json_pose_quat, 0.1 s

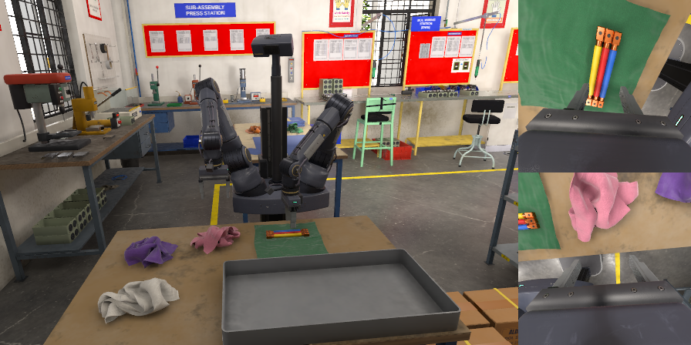R 322 -298 156, -1 0 -100, 0 -100 0, 90. L 394 -4 56, 0 0 -100, -99 -12 0, 57. Base. Camera 1583 -213 665, -95 7 -32, 8 100 -3
{"right": {"position": [0.322, -0.298, 0.156], "rotation": [0.002, 1.000, -0.001, -0.003], "gripper": 0.090}, "left": {"position": [0.394, -0.004, 0.056], "rotation": [0.000, -0.748, 0.663, 0.002], "gripper": 0.057}, "base": [0.000, 0.000, 0.000]}

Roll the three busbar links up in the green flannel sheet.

{"right": {"position": [0.321, -0.277, 0.147], "rotation": [-0.001, 1.000, -0.001, 0.002], "gripper": 0.085}, "left": {"position": [0.388, 0.004, 0.056], "rotation": [0.002, -0.785, 0.620, -0.001], "gripper": 0.053}}
